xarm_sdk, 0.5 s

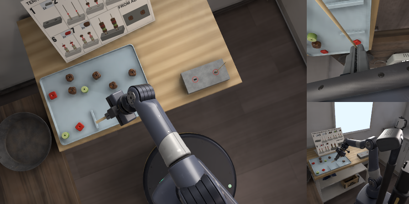R 523 51 928, 22 58 -79, -97 21 -12, 2. Base. Camera 360 -41 1869, 10 -7 -99, -66 -75 -1
arm.set_servo_cartesian([522.6, 51.1, 927.5, -171.4, 37.3, -96.9])
arm.set_gripper_position(15)
base.move(0.0, 0.0, 0.0)

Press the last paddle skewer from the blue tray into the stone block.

arm.set_servo_cartesian([501.4, -11.2, 941.1, -163.5, 20.6, -80.3])
arm.set_gripper_position(30)
base.move(0.0, 0.1, 0.0)
